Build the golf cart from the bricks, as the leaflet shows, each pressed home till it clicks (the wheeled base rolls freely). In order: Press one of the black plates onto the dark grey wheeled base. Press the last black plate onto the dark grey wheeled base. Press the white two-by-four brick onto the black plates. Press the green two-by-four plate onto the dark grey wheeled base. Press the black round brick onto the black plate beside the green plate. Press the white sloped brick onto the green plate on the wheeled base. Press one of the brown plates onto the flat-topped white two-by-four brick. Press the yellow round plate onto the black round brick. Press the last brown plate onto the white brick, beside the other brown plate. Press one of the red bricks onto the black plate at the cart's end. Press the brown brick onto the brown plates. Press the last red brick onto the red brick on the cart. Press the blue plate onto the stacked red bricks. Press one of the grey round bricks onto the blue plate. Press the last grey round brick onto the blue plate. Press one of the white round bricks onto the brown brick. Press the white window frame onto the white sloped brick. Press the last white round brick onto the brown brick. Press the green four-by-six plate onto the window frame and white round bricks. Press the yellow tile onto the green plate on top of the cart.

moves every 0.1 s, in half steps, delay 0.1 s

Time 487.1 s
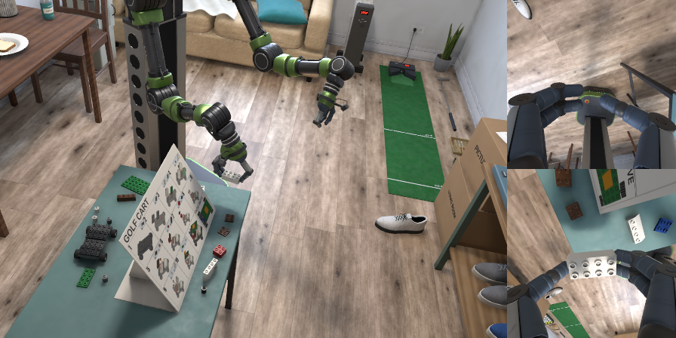C540 R505753536501600501408501539057t500464637i512538639m488538639e436728607 L590746611500600500442500419020t500519629i512482631m488482631e535711677

R512336492494492493500
R511340483490492492500
R494348466488492491500
R469364447486494491500
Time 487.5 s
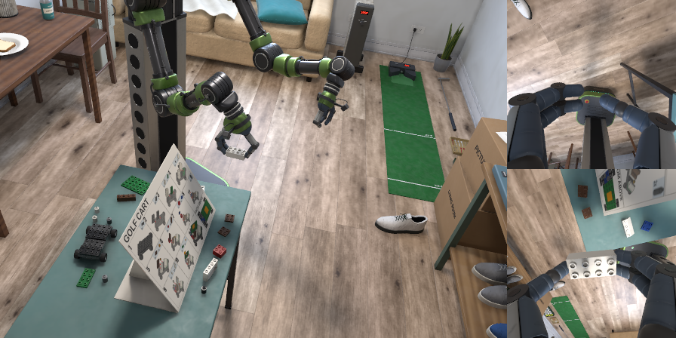C540 R507726534505600496406506534057t500464637i512538639m488538639e443723598 L590746611500600500442500419020t500519629i512482631m488482631e535711677

R432398425485494494500
R404436410484492496500
R383466402485492501500
R376484399485492501500
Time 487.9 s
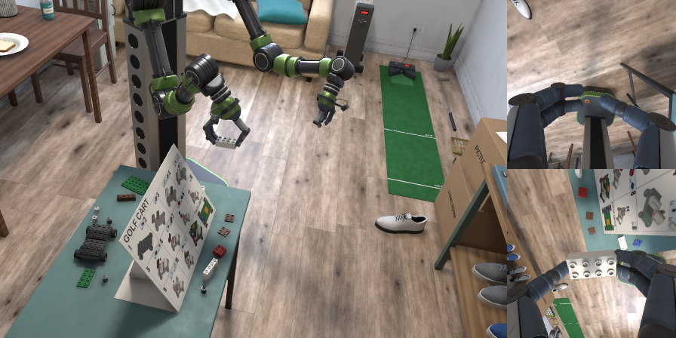C540 R498710523509599489405512530057t500464637i512538639m488538639e445718586 L590746611500600500442500419020t500519629i512482631m488482631e535711677

R372492402486494503500
R372496404487494506500
R370496408488494508500
R367498411488494510500
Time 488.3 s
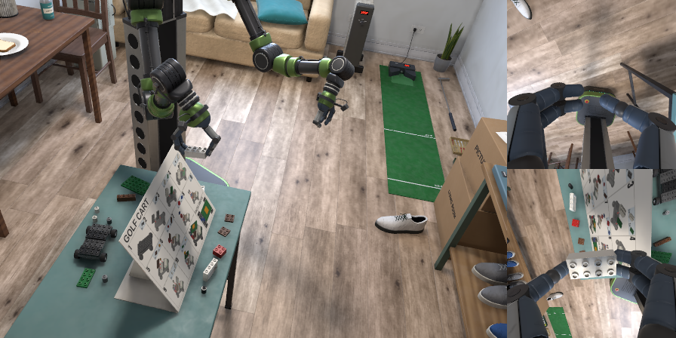C540 R474708504508598480404513524057t500464637i512538639m488538639e436716579 L590746611500600500442500419020t500519629i512482631m488482631e535711677

R366500413489494511500
R363500416491496512500
R362502418494496511500
R361502420494496511500
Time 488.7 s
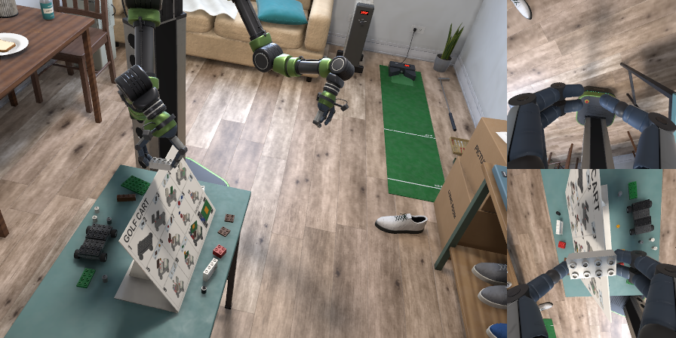C540 R451708488503597475402508521057t500464637i512538639m488538639e426713571 L590746611500600500442500419020t500519629i512482631m488482631e535711677

R361502420496494511500
R361502420498494512500
R361502420498494510500
R363506420498496510500
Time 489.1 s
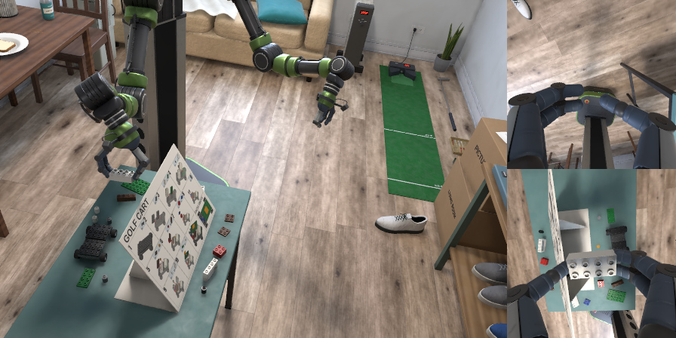C540 R430709476498596474402503517057t500464637i512538639m488538639e416706563 L590746611500600500442500419020t500519629i512482631m488482631e535711677

R368524424501496509500
R377548434503496510500
R407588458506496507500
R441620486509496504500
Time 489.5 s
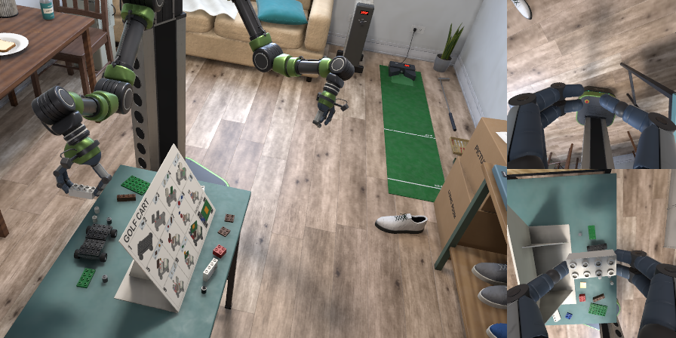C540 R404715461494597475401497514057t500464637i512538639m488538639e406696555 L590746611500600500442500419020t500519629i512482631m488482631e535711677

R476640523518496498500
R499644549527496497500
R510644564530496494500
R514644565530496494500
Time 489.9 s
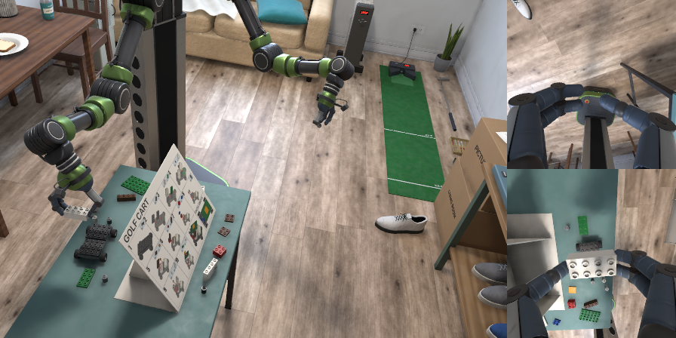C540 R400738464495599487401496511057t500464637i512538639m488538639e403697556 L590746611500600500442500419020t500519629i512482631m488482631e535711677

R511642551523496496500
R505636536516496497500
R503616520
R500590511
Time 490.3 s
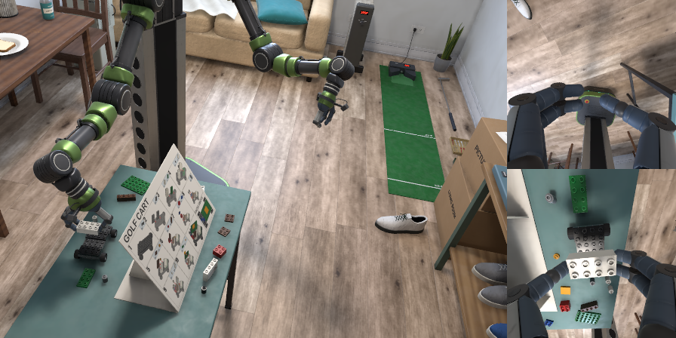C540 R402763472498600500400498508057t500464637i512538639m488538639e404699558 L590746611500600500442500419020t500519629i512482631m488482631e535711677

R500556504t500526491
R499528502
R499510502
hold
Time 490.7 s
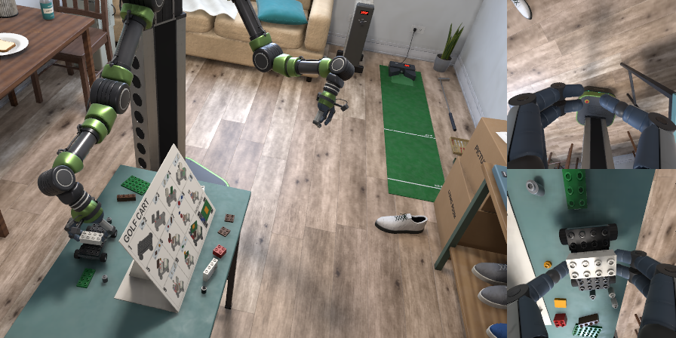C540 R402773473498600501400498508057t500463637i512538639m488538639e403697556 L590746611500600500442500419020t500519629i512482631m488482631e535711677

R500500504
hold
hold
hold
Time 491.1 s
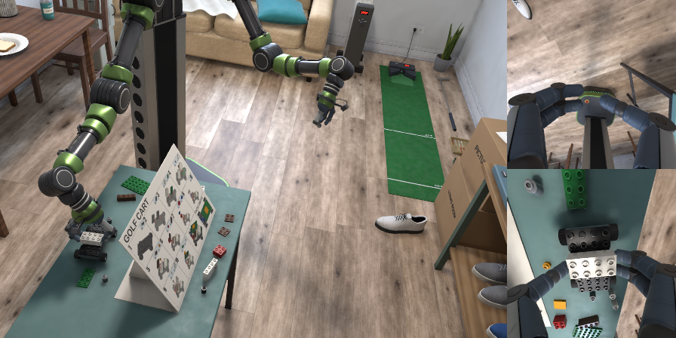C540 R402774473498600501400498508057t500463637i512538639m488538639e403697556 L590746611500600500442500419020t500519629i512482631m488482631e535711677

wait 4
R500496504
hold
hold
hold
R501498503
hold
R501502503
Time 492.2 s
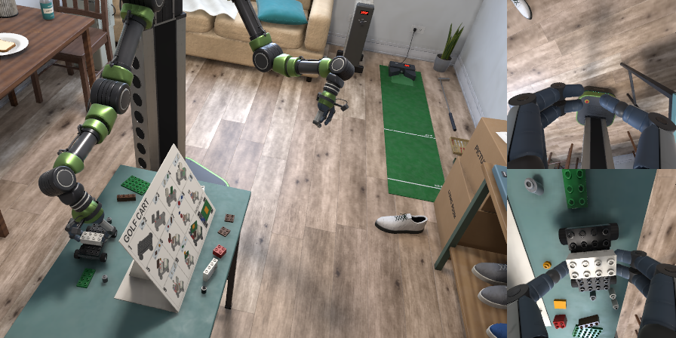C540 R402774473498600501400498508057t500463637i512538639m488538639e404697556 L590746611500600500442500419020t500519629i512482631m488482631e535711677

R501506503
R501510503
R501510503
hold
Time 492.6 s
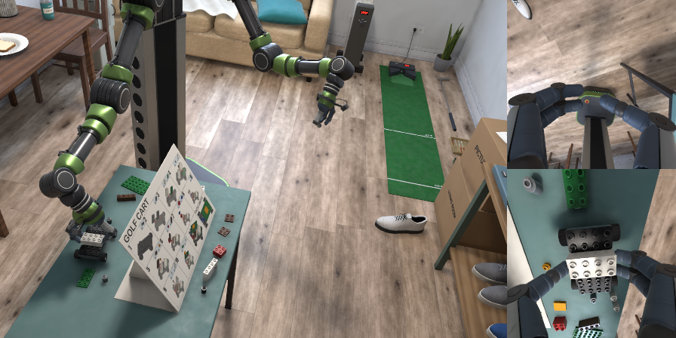C540 R402775473498600501400498508057t500463637i512538639m488538639e404697556 L590746611500600500442500419020t500519629i512482631m488482631e535711677

R500502504
hold
Ri500477492m500477492
hold
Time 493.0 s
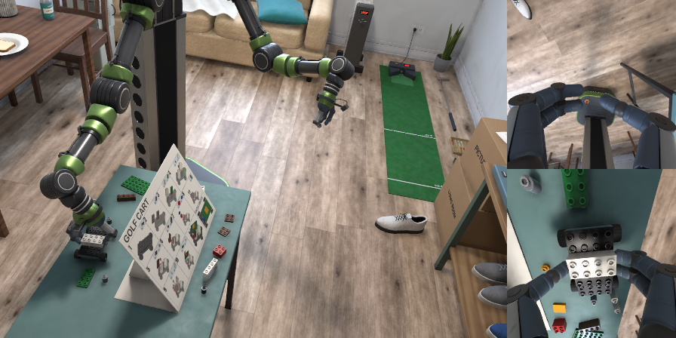C540 R402776473498600501400498508057t500463637i512538639m488538639e404696556 L590746611500600500442500419020t500519629i512482631m488482631e535711677

hold
hold
R500504504
R500510506
R499518508
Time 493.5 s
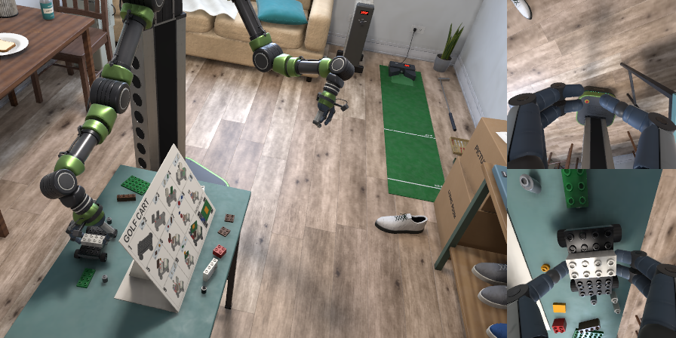C540 R402777473498600501400498508057t500463637i512537638m488537638e404696556 L590746611500600500442500419020t500519629i512482631m488482631e535711677

R500524511
R500526511
R500528511
R501524509t500527490i500479496m500479496
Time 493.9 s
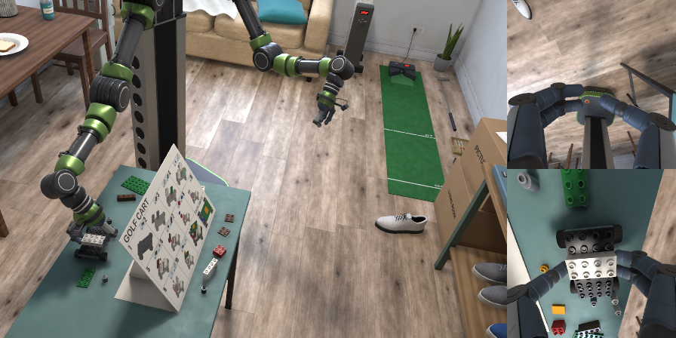C540 R402778473498600500400498508057t500463637i512537637m488537637e403695555 L590746611500600500442500419020t500519629i512482631m488482631e535711677

R501524509
hold
hold
hold
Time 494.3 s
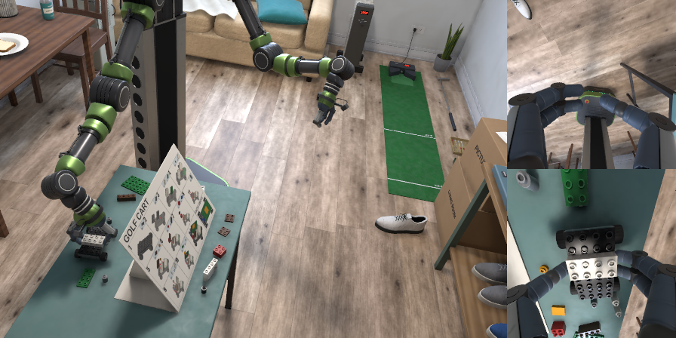C540 R402778473498600500400498508057t500464636i512538637m488538637e403695555 L590746611500600500442500419020t500519629i512482631m488482631e535711677

hold
R500510506t500514497i500488499m500488499
R499498502t500499500i500499500m500499500
R498494499503500499500t500499502i500501502m500501502
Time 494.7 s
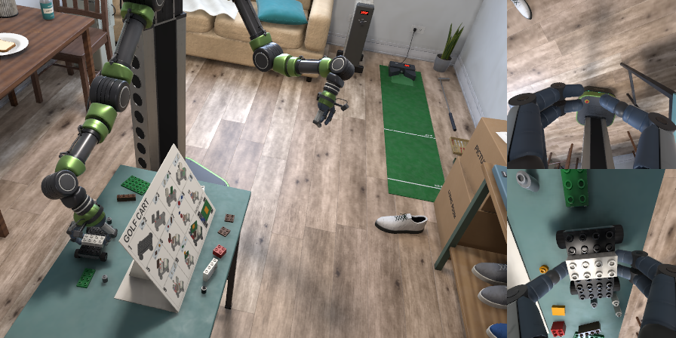C540 R402778473498600500400498508057t500464636i512538637m488538637e403695555 L590746611500600500442500419020t500519629i512482631m488482631e535711677

R498492499t500498504i500502504m500502504
R499490502t500497506i500502505m500503506
R500486504t500498506i500503506m500503506
R500478504t500498504i500502503m500502503
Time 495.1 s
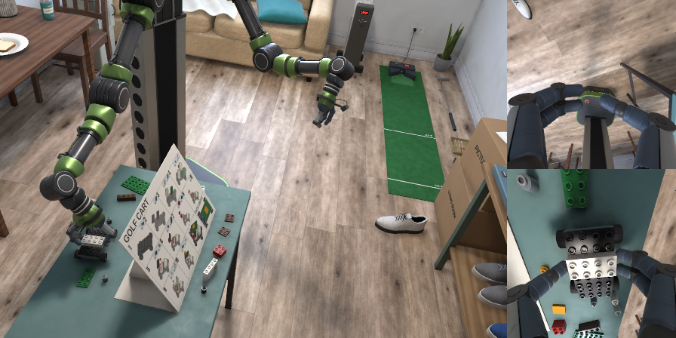C540 R402777473498600501400498508064t500460639i512541641m488541641e403695555 L590746610500600501442501419020t500519629i512482631m488482631e535711677

R500468504t500498502m500500501
R499458504
R499456504
R499468504t500499500
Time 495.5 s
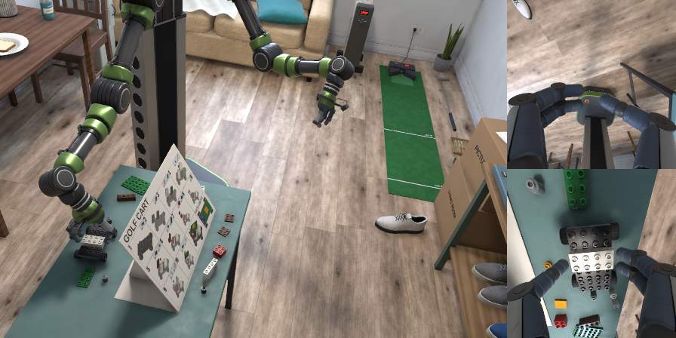C540 R402774473498600501400498508068t500458643i512543644m488543644e404698557 L590746611500600500442500419020t500519629i512482631m488482631e535711677

hold
hold
R501496503
hold
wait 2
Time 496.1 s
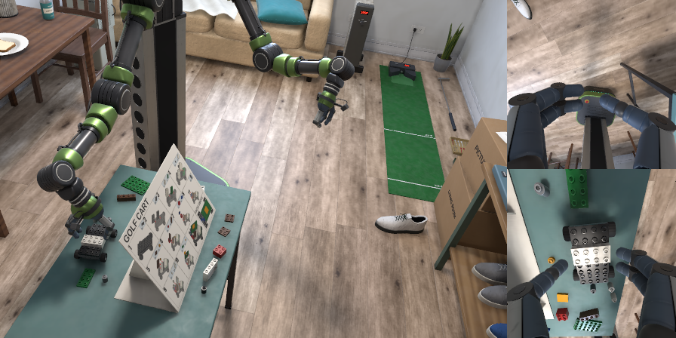C540 R402769473498600501400498508069t500457643i512543644m488543644e404699557 L590746611500600500442500419020t500519629i512482631m488482631e535711677

R500472504t500503495i500495494m500495494 L501498503
R503446508t500512486i500487486m500487486 L504498501
R523426530497504501500
R547424556496506500500t500511491i500490492m500490492
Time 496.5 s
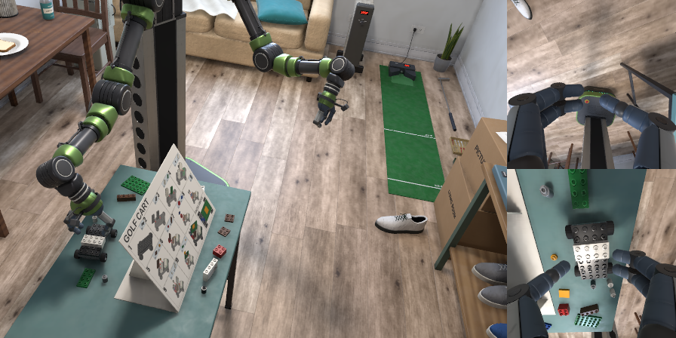C540 R402764473498600501400498508052t500464636i512533636m488533636e404700558 L591746610500600500442500419020t500519629i512482631m488482631e535711677

R571442589496508500500t500510496i500491497m500491497
R589464611496510499500t500511499i500487499m500487499
R594484625498510499500i500494500m500494500
R593494634499512497500t500507497i500495498m500495498 L499498502
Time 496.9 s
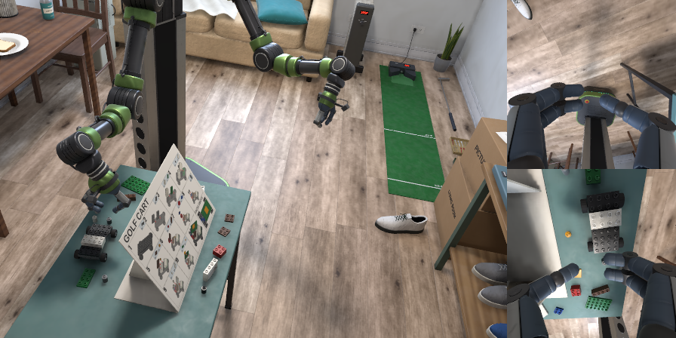C540 R412755485498600498401498513031t500475629i512524631m488524631e410713573 L591746610500600500442500419020t500519629i512482631m488482631e535710677

R586498640501512498500t500504500i500496500m500496500
R578500643501512496500t500506497i500495498m500495498
R571498647503512497500t500500502i500500501m500500501
R563498650505512498500t500502499i500498499m500498499
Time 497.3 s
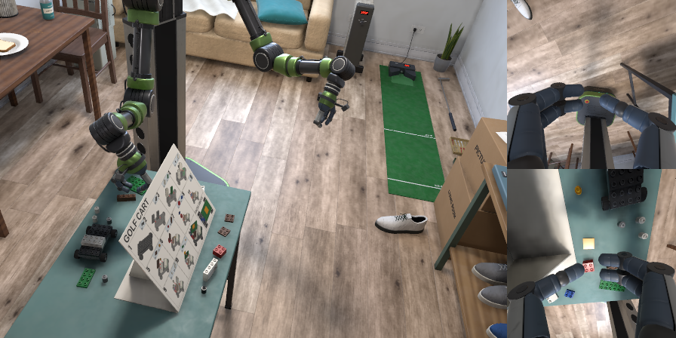C540 R429754511498600497402499520016t500483628i512517629m488517629e417726595 L591746610500600500442500419020t500519629i512482631m488482631e535710677

R560498653505512498500t500508496i500493498m500493498
R560500651505512498500t500501500i500499500m500499500
R571500645505512498500t500505498i500496499m500496499
R586500633504512500500t500496504i500502502m500502502
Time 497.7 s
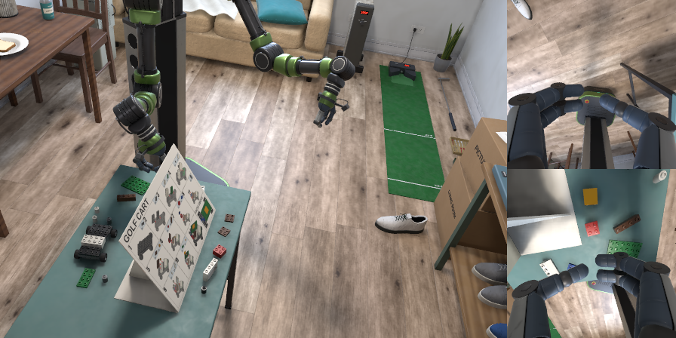C540 R440754536499600499404499527010t500487627i512514629m488514629e420731618 L591746610500600500442500419020t500519629i512482631m488482631e535710677

R606500615503512499500m500502502
R621500599501512498500
R627500582499510497500t500498501
R628500570499508497500
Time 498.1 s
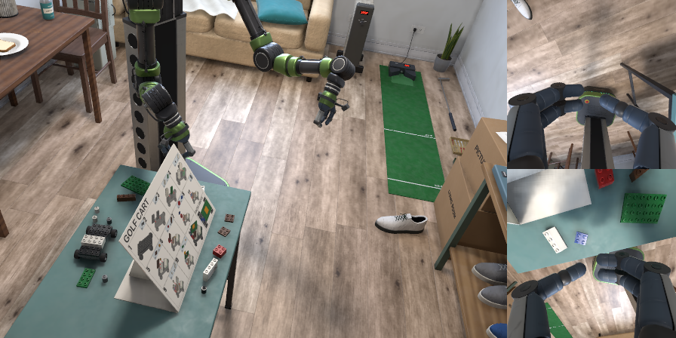C540 R458754555499600500406499534014t500484630i512515630m488515631e417731636 L591746611500600500442500419020t500519629i512482631m488482631e535710677

R608506554499506497500i500501500
R583512540
R550512525
R523508513501502498500
